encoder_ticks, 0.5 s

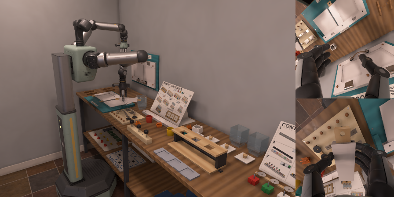R joints 100 42 -114 139 -73 -8 123, 343 -178 977, -1 1 -100, 49 87 0, 49, tips 0 -35 144, 23 31 146, 0 32 146, -23 32 147. L joints 140 18 -133 83 -76 50 13, 583 191 1276, -2 0 -100, 63 77 -1, 76, tips 0 48 145, 23 -46 147, 0 -46 146, -23 -46 147. Torso joints 828. Base. Camera -602 -1846 1619, 56 77 -32, 81 -59 0
3181,2528,751,3628,1223,1952,3453,49,0,-35,144,23,31,146,0,32,146,-23,32,147,3644,2255,530,2987,1189,2615,2191,76,0,48,145,23,-46,147,0,-46,146,-23,-46,147,828,0,0,2048

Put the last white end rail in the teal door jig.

3182,2529,751,3631,1222,1951,3455,34,0,-8,136,23,17,143,0,17,143,-23,16,143,3645,2257,532,2991,1189,2614,2193,76,0,48,144,23,-46,147,0,-46,146,-23,-46,147,828,-84,-34,2194
